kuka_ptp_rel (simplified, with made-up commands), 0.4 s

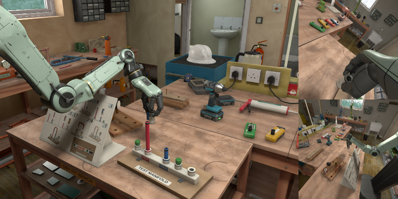R joints 20 23 87 -38 -102 73, 563 -306 1036, 0 0 -100, -24 -97 0, 18, tips 20 36 148, 31 73 150, 9 73 150, -13 52 68. Torso joints 834. Base. Camera -436 -675 1516, 87 33 -37, 35 -94 -2

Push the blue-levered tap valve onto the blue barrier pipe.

PTP_REL {A1 10.13, A2 -4.93, A3 10.68, A4 3.31, A5 3.26, A6 -14.26}
GRIP(2.9)
